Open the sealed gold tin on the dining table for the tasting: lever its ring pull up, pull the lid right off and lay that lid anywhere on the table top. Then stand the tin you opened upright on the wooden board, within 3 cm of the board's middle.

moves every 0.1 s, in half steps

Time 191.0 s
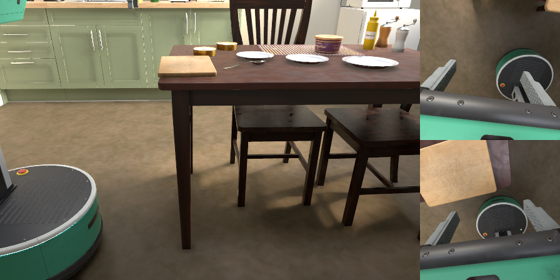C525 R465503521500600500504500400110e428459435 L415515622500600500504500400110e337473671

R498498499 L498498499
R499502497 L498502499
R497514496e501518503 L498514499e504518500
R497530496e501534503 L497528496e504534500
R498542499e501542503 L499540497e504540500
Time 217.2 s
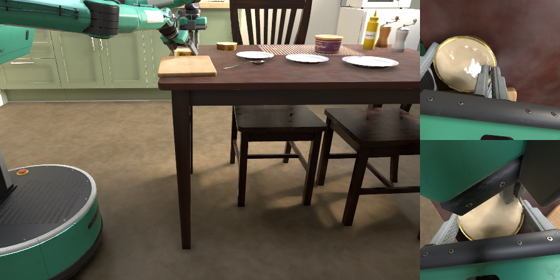C525 R470561610535570562587500450100e419514488 L481555607504600499599496488002e394516643

R499498497500500500500 L498500499500500500504
hold
R498498499
hold
hold
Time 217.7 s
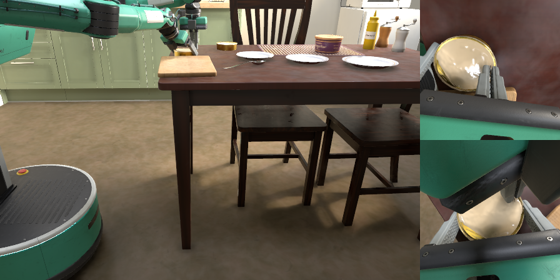C525 R470561610535570562587500450100e419514488 L481556607503600499599497488003e393516643

hold
hold
hold
hold
hold
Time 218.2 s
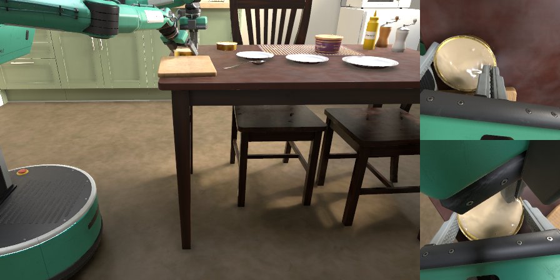C525 R470561610535570561587500450100e419514488 L481556607503600499599496488003e393516643

hold
hold
hold
hold
hold
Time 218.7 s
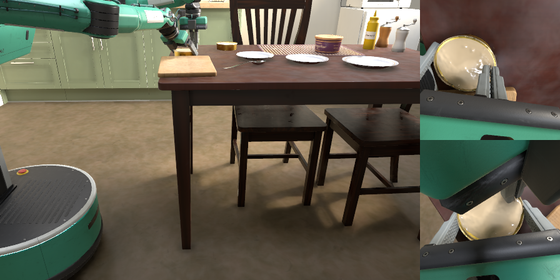C525 R470561610535570561587500450100e419514488 L481556607503600499599496488003e393516643

hold
hold
hold
hold
hold
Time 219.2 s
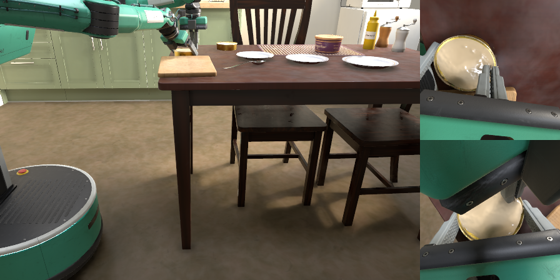C525 R470561610535570561587500450100e419514488 L481556607504600499599496488003e393516643

hold
hold
hold
hold
L499498497501500503500
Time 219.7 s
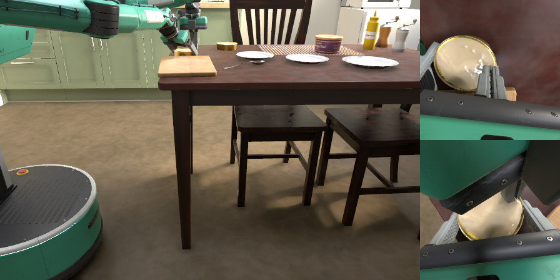C525 R470561610535570561587500450100e419514488 L481556607504600499599496488003e393516643

hold
L499496497501500503500
L498496499500500504500
L499496497500500504500
L499496497501500503500
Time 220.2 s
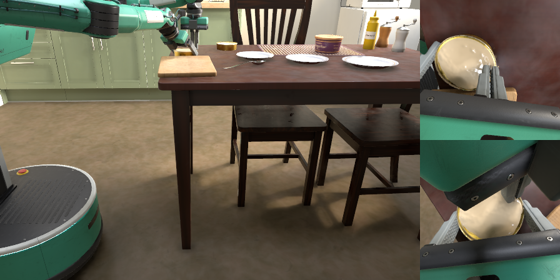C525 R470561610535570561587500450100e419514488 L481556607499600500599501487003e395516641

L498496499501500503500
L500498500501500503500
L499498497501500503500
L499496497501500503500
L498496499501500503500
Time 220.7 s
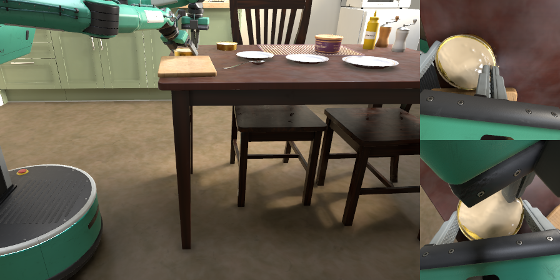C525 R470561610535571561587500450100e419514488 L481555607496600500599504487003e397515640

L498498499501500503500
L499498497501500503500
L499498497501500503500
hold
hold
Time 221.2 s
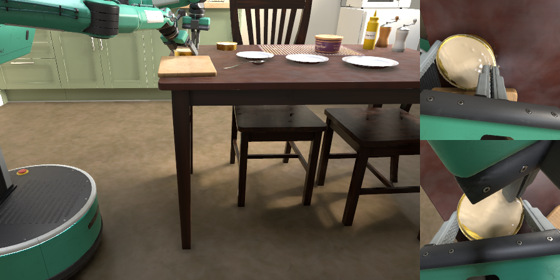C525 R470561610535570561587500450100e419514488 L481556607494600501599506487003e398515639

hold
hold
hold
hold
hold
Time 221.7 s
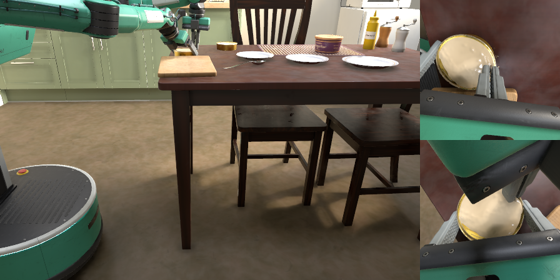C525 R470561610535571561587500450100e419514488 L481556607494600501599506487003e398515639

hold
hold
L498496499501500503500
L498496499500500504500
R497498496 L499498497500500504500
